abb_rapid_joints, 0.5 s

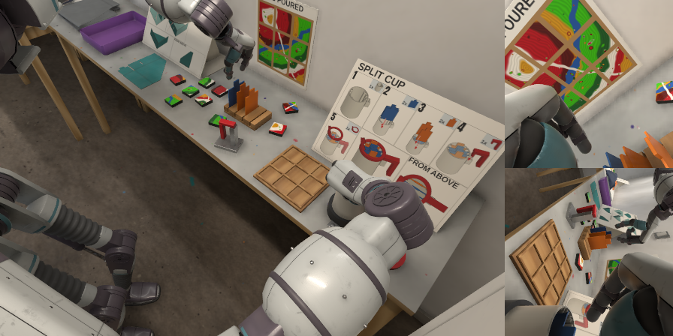R joints 73 29 -47 83 101 -68 -113, 796 1 147, 50 51 -70, -65 75 8, 25, tips 21 26 153, 22 90 155, 9 55 91. L joints 68 81 -58 131 42 -100 92, 518 473 160, -17 13 -98, -66 -75 1, 26, tips 21 -26 153, 22 -90 155, 9 -54 93. Torso joints 482. Base. Camera 526 -451 746, 3 65 -76, 100 -5 0
T_ROB_R: MoveAbsJ [72.7,29.3,-46.8,83.3,100.8,-67.6,-113.4], vmax, fine, tool0;
T_ROB_R: g_MoveTo 25.4;
T_ROB_R: Set_thumb [21.4,26.3,153.4];
T_ROB_R: Set_index [22.2,89.7,155.3];
T_ROB_R: Set_middle [8.8,54.6,91.3];
T_ROB_L: MoveAbsJ [68.4,80.9,-58.1,131.4,42.1,-100.4,91.6], vmax, fine, tool0;
T_ROB_L: g_MoveTo 26.1;
T_ROB_L: Set_thumb [21.1,-25.7,153.3];
T_ROB_L: Set_index [22.3,-90.3,155.3];
T_ROB_L: Set_middle [8.8,-54.0,92.9];
Set_torso [482.2];
Set_base [0.0,0.0,0.0];

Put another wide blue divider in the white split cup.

T_ROB_R: MoveAbsJ [69.2,40.1,-43.4,98.2,104.2,-68.0,-107.5], vmax, fine, tool0;
T_ROB_R: Set_thumb [22.0,27.0,153.4];
T_ROB_R: Set_index [22.2,89.6,155.3];
T_ROB_R: Set_middle [8.8,54.6,92.7];
T_ROB_L: MoveAbsJ [68.3,80.9,-58.1,131.3,42.0,-100.3,91.6], vmax, fine, tool0;
T_ROB_L: Set_thumb [21.0,-25.8,153.3];
T_ROB_L: Set_index [22.1,-90.4,155.3];
T_ROB_L: Set_middle [8.7,-54.0,93.0];
Set_base [-0.1,-0.2,0.0];
